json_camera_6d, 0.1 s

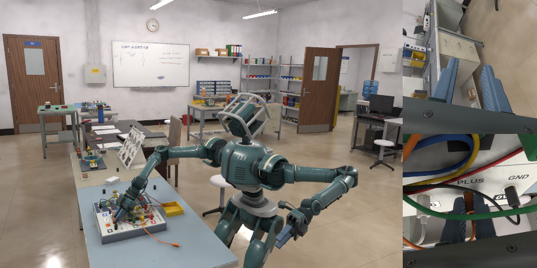R -431 429 1510, -51 83 -24, 65 19 -74, 12. L 277 383 1066, -72 46 -51, 11 81 58, 30. Base. Camera 846, 2 -97 -23
{"right": {"position": [-0.431, 0.429, 1.510], "rotation": [0.565, 0.530, 0.632, 0.650, 0.185, -0.737], "gripper": 0.012}, "left": {"position": [0.277, 0.383, 1.066], "rotation": [-0.683, -0.360, 0.635, 0.111, 0.809, 0.577], "gripper": 0.030}, "base": [0.000, 0.000, 0.000]}

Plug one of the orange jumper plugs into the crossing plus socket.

{"right": {"position": [-0.431, 0.443, 1.515], "rotation": [0.574, 0.515, 0.636, 0.649, 0.187, -0.737], "gripper": 0.000}, "left": {"position": [0.276, 0.383, 1.066], "rotation": [-0.684, -0.359, 0.635, 0.112, 0.808, 0.578], "gripper": 0.030}, "base": [0.000, 0.000, 0.000]}
